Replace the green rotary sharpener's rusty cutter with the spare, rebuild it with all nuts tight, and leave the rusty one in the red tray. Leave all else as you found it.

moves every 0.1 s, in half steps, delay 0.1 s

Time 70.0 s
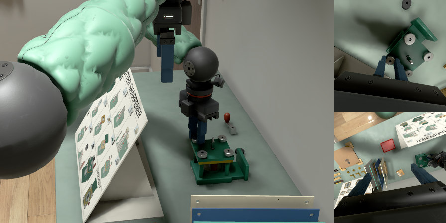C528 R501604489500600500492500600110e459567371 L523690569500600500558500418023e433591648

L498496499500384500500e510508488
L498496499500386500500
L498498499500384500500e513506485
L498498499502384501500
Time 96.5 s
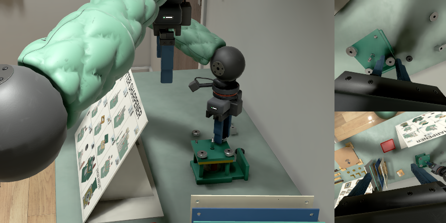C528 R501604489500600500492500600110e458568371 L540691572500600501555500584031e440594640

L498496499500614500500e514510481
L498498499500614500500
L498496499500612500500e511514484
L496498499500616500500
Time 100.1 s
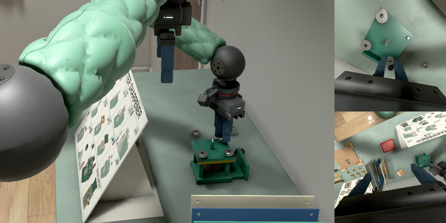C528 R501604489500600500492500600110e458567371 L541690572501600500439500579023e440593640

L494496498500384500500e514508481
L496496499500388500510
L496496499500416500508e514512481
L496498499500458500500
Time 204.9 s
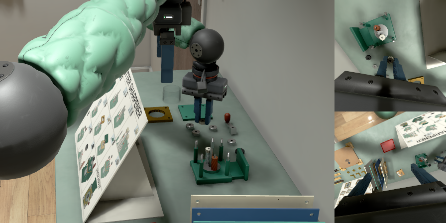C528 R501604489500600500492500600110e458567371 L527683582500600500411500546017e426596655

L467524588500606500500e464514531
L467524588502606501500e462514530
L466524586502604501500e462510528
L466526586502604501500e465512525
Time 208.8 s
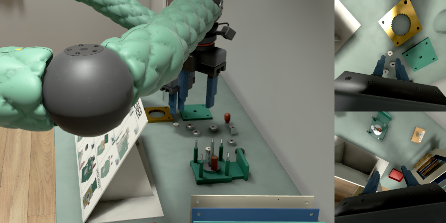C528 R520641528500600500573500432053e473576408 L511699627500600501565499576028e401599674

R530558561500616500492
R530558561500616500500
R528558561501614498493
R526556558501610498500
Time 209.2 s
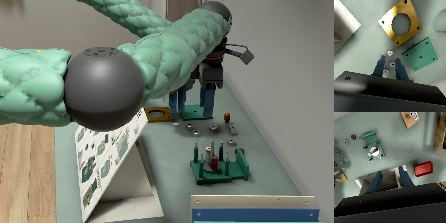C528 R527654541499600500499500400038e476583423 L511699627500600501565499576028e401599674

R525552556501604498495e504534591
R523546549501592498500
R520534539501574498497
R514534531500564500500
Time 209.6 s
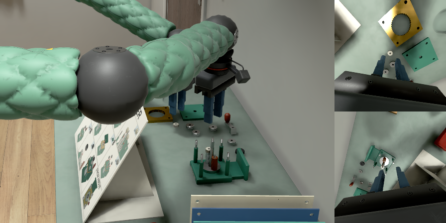C528 R532665553500600500436500423030e477588437 L511699627500600500565499576028e401599674

R513538527500556500500
R510542522501544498500
R506546516501530498500
R502540507501516498500
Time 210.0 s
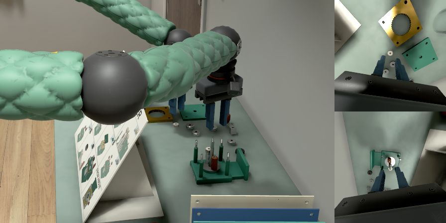C528 R535674558500600500413500451030e477593446 L511699627500600501565499576028e401599674

R498534499500506500497
R497518497500500500497
R499504498500498500497
hold
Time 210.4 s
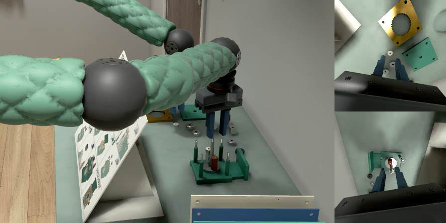C528 R535680559500600500410500455027e476597448 L511699627500600501565499576028e401599674

hold
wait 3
R497496497
R495494494
hold
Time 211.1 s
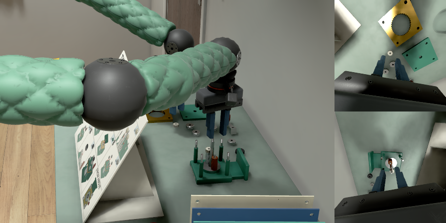C528 R535680559500600500411500455027e476597448 L511699627500600501565499576028e401599674

hold
R496496499
hold
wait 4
R499514498502504499500
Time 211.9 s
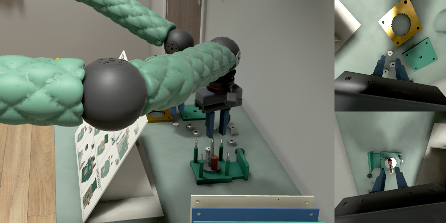C528 R535680559500600500411500455027e476597448 L511699627500600501565499576028e401599674

R501536498502506499500
R499554496500504500500
R499560498
R498558499
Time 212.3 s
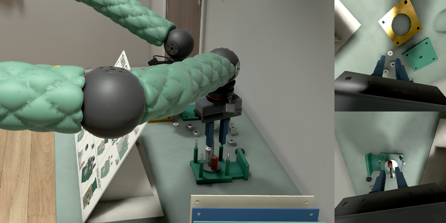C528 R535688558500600500409500457027e476601449 L511699627500600501565499576028e401599674

R498554499
R497544495
R497528495
R497514497
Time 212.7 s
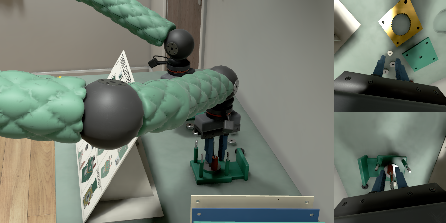C528 R535699559500600500410500457027e475607451 L511699627500600500565499576028e401599674

hold
R498496499500502500500
R499496498500502500483
R499496498
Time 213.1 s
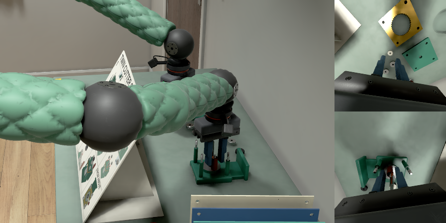C528 R535700559500600500409500458027e475609451 L511699627500600501565499576028e401599674

hold
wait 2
R498496499500500500493
hold
hold
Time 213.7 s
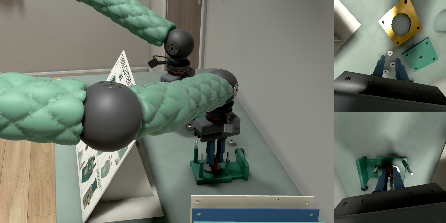C528 R535700559500600500409500458016e475609451 L511699627500600501565499576028e401599674

R499478498
R497462497
R499448498
R497450497
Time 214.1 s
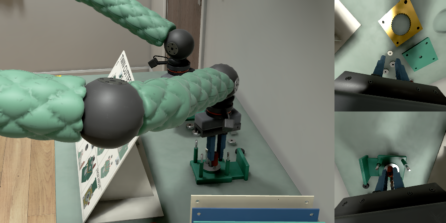C528 R535696559500600500409500458016e475607451 L511699627500600500565499576028e401599674

R499444498
R499436498
R496426499
R497418497
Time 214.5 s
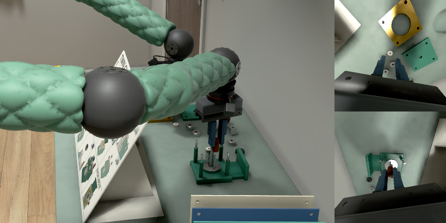C528 R535684559500600500409500458016e476601449 L511699627500600501565499576028e401599674

R496426484
R494444471
R494466457
R493482446
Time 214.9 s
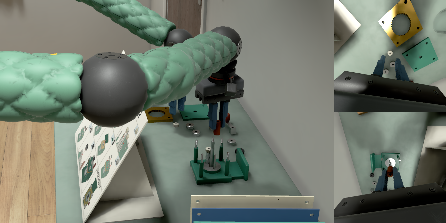C528 R535672556500600500409500458016e477593444 L511699627500600500565499576028e401599674

R493490433
R491494426
R488496409
R487496392
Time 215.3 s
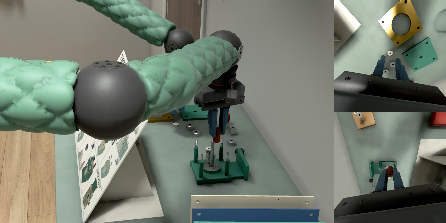C528 R534670544500600500409500458016e477591431 L511699627500600501565499576028e401599674

R486496381e488500407
R486498381e484498407
R486498381 Le521504487
R486500379500498500500
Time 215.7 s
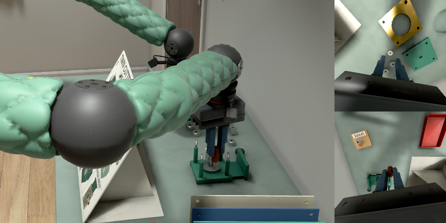C528 R531670518500600500409500458016e474589409 L511699627500600501565499576028e401599674

R478498385500488500500
R463508387500476500500
R439514404500450500500
R419520430499424502500
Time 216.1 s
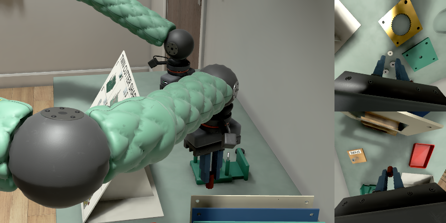C528 R525671495501600501415501447016e468588387 L511699627500600501565499576028e401599674

R405528455498406501500
R399530476498400499500e482514463
R412528488500410500500e489510480
R425524492499424502500
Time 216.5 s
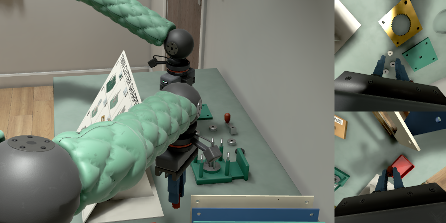C528 R509677487501600500457500410016e461589373 L511699627500600501565499576028e401599674

R440520492499438502500
R445528494500446500500
R457534496502456501500
R468540497502470501500
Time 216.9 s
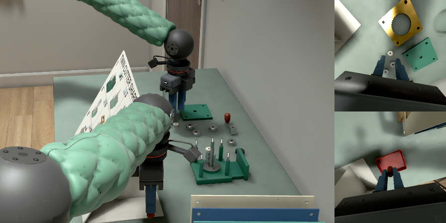C528 R495682485500600500505500400016e459591369 L511699627500600500565500576028e401598674

R482540497500484500500
R492534498500494500500
R498520499
Re507506512
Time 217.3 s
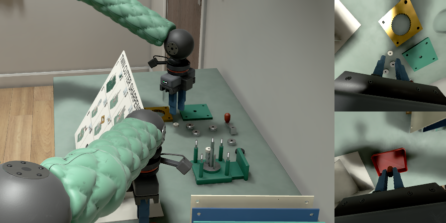C528 R491691485500600500519500402016e459596369 L511699627500600500565499576028e401598674

R499496498
hold
hold
hold
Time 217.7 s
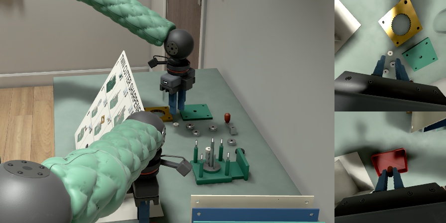C528 R491692485500600500519500402016e459596369 L511699627500600501565499576028e401599674

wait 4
R498498499
hold
hold
hold
R498512499
R498528499
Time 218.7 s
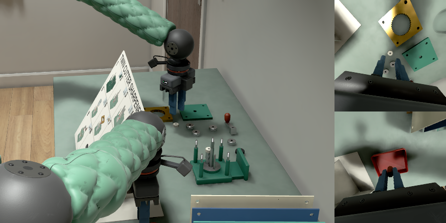C528 R491692485500600500519500402016e459596369 L511699627500600501565499576028e401599674

R497540497
R499542498
R499540498
R498532499e507518517
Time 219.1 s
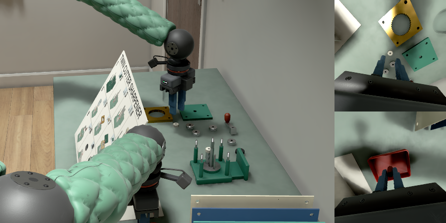C528 R491701485500600500519500402016e459600371 L511699627500600501565499576028e401599674

R496524499
R497516497501500498514
hold
R499500498500500500500
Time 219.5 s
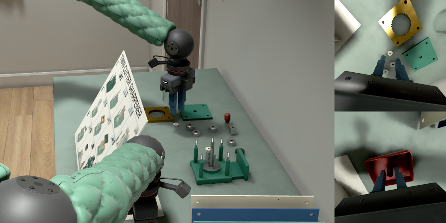C528 R491705485500600500519500402024e460602372 L511699627500600500565499576028e401599674

hold
hold
hold
R499478498
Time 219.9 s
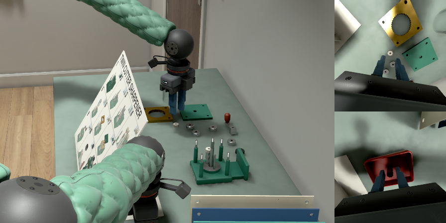C528 R491706485500600500519500402030e460603372 L511699627500600501565499576028e401599674

R499454498
R499426498
R496406499
R502392501e502446499
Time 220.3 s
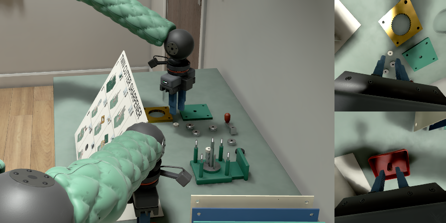C528 R491695485500600500519500402030e459599370 L511699627500600501565499576028e401599674

R510394503500504500500
R536402511500510500500
R561426518499516502500
R586460526500520500500
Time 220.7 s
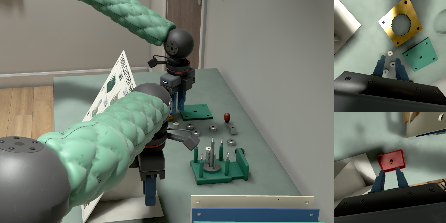C528 R496675487500600500515500401030e459588369 L511699627500600501565499576028e401598674

R600492530500522500500
R602514531500524500500e536516574
R603516533500524500500
R601516532501524498500
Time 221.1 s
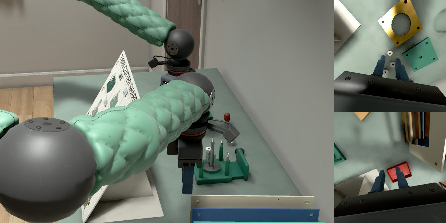C528 R517674494499600500498500400030e465588380 L511699627500600501565500576028e401599674

R602518530501526498500
R602518530501526498500
R601518532501524498500
R599518532501524498500
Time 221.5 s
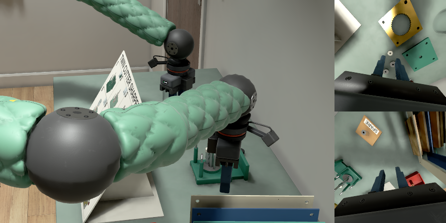C528 R538678501499600500480500402030e470592394 L511699627500600501565499576028e401599674

R594518528499522498500
R580516524499520498500
R569512521501516496500
R556510515501514496500
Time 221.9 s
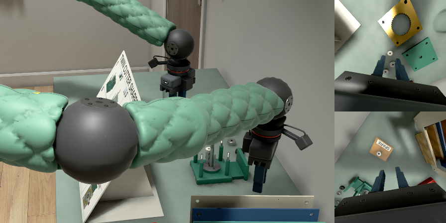C528 R555682506499600500467499405030e475596411 L511699627500600501565499576028e401599674

R548516512501512498500
R541526510499510498500
R533532510499508498500
R517532505
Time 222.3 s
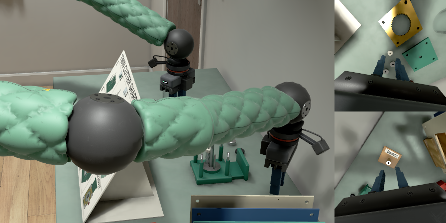C528 R567686510500600500458500409030e476601423 L511699627500600501565499576028e401598674

R504530499501502498500
R499518498
hold
hold
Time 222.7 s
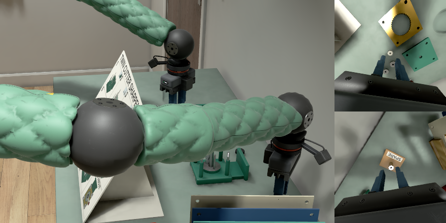C528 R569692510500600500457500410030e476604427 L511699627500600501565499576028e401598674

R497496497500500500500
hold
hold
hold
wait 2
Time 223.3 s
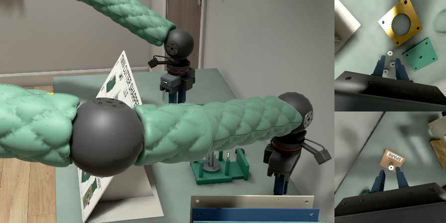C528 R569692510500600500457500410030e476604427 L511699627500600500565499576028e401599674

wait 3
R492512498
R489530497
R490544497
R494544498
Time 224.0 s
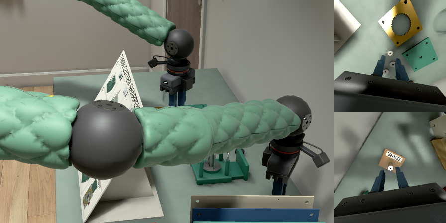C528 R568694510500600500457500410030e476606427 L511699627500600500565499576028e401598674

R496538499
R499526498
R499510498
hold
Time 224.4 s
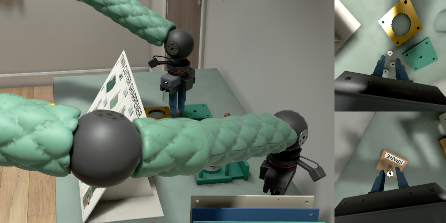C528 R568703510500600500457500410030e475611429 L511699627500600500565499576028e401598674

R497496497
R497496497500500500480
hold
hold
hold
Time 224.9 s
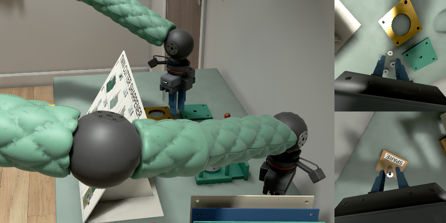C528 R568704510500600500457500410030e475611429 L511699627500600501565499576028e401598674

hold
hold
R497496497500500500493
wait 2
R499480498
R498462499e501490525
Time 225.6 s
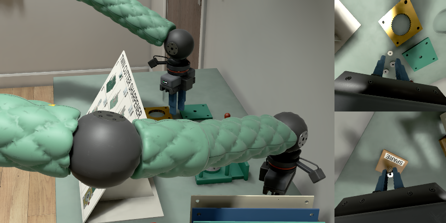C528 R568704510500600500457500410016e475611429 L511699627500600501565499576028e401598674

R495438503500502500500
R488424511500506500500
R471420535500516500500
R454428563500526500500
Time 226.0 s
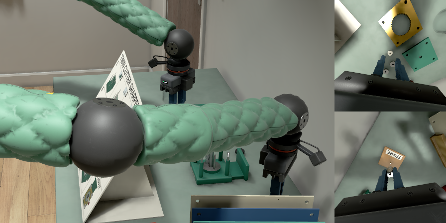C528 R567693511500600500455500411016e476604427 L511699627500600501565499576028e401598674

R441444585500534500500
R437458590500536500500
R437464592502538501500
R438464590502538501500
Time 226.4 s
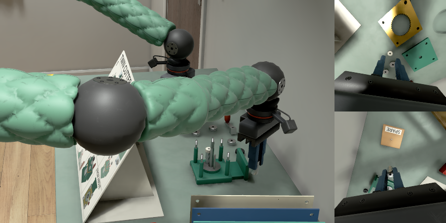C528 R555681530501600500434500425016e477597431 L511699627500600500565500576028e401598674

R439464586500536500500
R443466579500534500500
R448472568500528500500
R458480556502524501500
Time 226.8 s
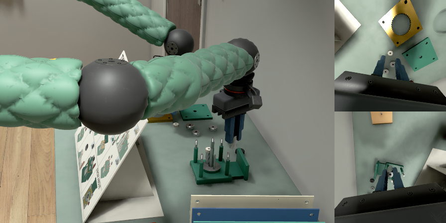C528 R543675547501600500417500444016e477593439 L511699627500600500565499576028e401598674

R465488548502520501500
R469498541500518500500
R474520530500512500500
R485540516500508500500
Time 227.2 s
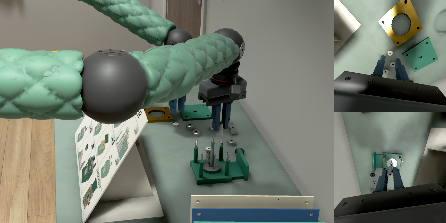C528 R536674557500600500410500456016e477592446 L511699627500600501565499576028e401598674

R495546503e494536534
R496534499
R499516498
hold
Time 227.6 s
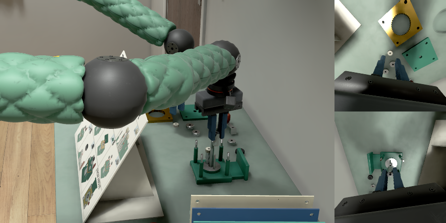C528 R535682559500600500409500458016e476596449 L511699627500600501565499576028e401598674

hold
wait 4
R497498497
R497502497
R499506498
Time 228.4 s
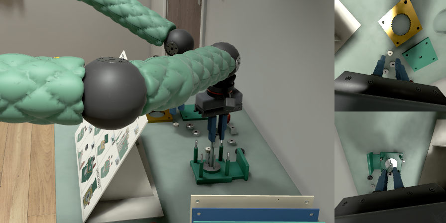C528 R535683559500600500409500458016e476597449 L511699627500600501565499576028e401598674

R499508498
R496508499
R496508499
R497508497
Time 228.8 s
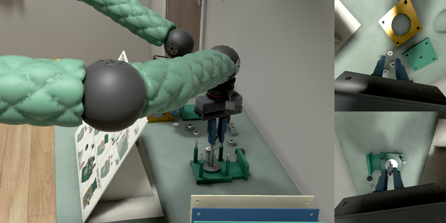C528 R535685559500600500409500458016e476598449 L511699627500600501565499576028e401598674

R499508498
R499508498
R499508498
R497506497
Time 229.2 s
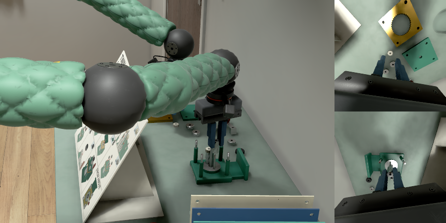C528 R535688559500600500409500458016e476600450 L511699627500600501565499576028e401598674

R497506497
R499506498
R499508498
R498508499
